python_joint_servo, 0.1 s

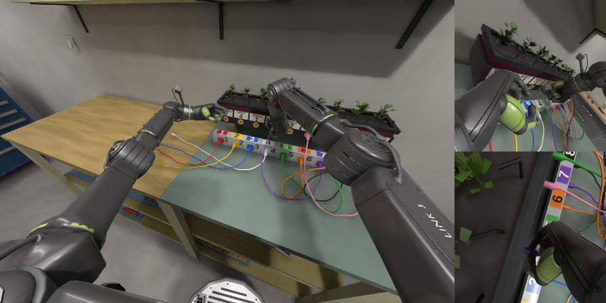R joints 91 -1 -81 31 67 -88 149, 697 -61 114, 48 41 -78, -22 -80 -56, 0, tips 14 37 105, 18 59 109, 7 45 63, -10 43 56, -22 41 51. L joints 73 21 -45 24 129 -77 -6, 654 139 177, -34 -92 -21, -94 35 -1, 9, tips 18 -30 106, 18 -64 108, 6 -43 74, -10 -40 66, -21 -39 59. Torso joints 389. Base. Camera 103 18 504, 72 14 -68, 20 -98 0
right.servo_j([1.583, -0.025, -1.405, 0.549, 1.166, -1.536, 2.609])
right.gripper.move(0.000)
right.move_thumb(0.014, 0.037, 0.105)
right.move_index(0.018, 0.059, 0.109)
right.move_middle(0.007, 0.045, 0.063)
right.move_ring(-0.010, 0.043, 0.056)
right.move_little(-0.022, 0.041, 0.051)
left.servo_j([1.282, 0.372, -0.780, 0.418, 2.248, -1.343, -0.099])
left.gripper.move(0.009)
left.move_thumb(0.018, -0.030, 0.106)
left.move_index(0.018, -0.064, 0.108)
left.move_middle(0.006, -0.043, 0.074)
left.move_ring(-0.010, -0.040, 0.066)
left.move_little(-0.021, -0.039, 0.059)
torso.move(0.389)
base.move(0.000, 0.000, 0.000)

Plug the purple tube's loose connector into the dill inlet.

right.servo_j([1.588, -0.042, -1.405, 0.500, 1.154, -1.503, 2.584])
right.move_thumb(0.021, 0.061, 0.088)
right.move_index(0.024, 0.035, 0.089)
right.move_ring(-0.010, 0.044, 0.056)
right.move_little(-0.021, 0.040, 0.052)
left.servo_j([1.290, 0.362, -0.781, 0.390, 2.247, -1.352, -0.111])
left.move_index(0.017, -0.064, 0.108)
left.move_middle(0.006, -0.044, 0.074)
